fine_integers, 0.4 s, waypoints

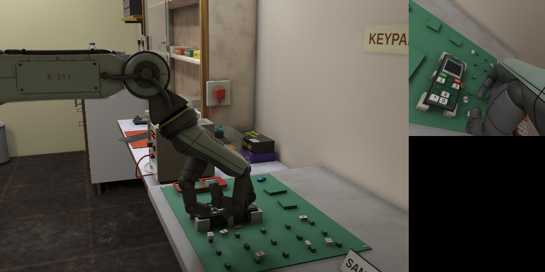R 462 7 37, -7 -10 -99, 100 -7 -7, 7, tips 22 37 129, 24 74 130, 8 52 89, -13 48 79. Base. Camera 397 -592 342, 7 96 -26, 100 -8 -1
46159,685,3736,22661,21293,-1957,693,2236,3744,12862,2368,7447,13048,818,5246,8918,-1338,4844,7936,0,0,0

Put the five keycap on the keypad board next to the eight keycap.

45641,-905,3337,18484,25970,-1744,677,2242,3709,12859,2340,7426,13126,816,5257,8903,-1336,4844,7947,0,0,-1
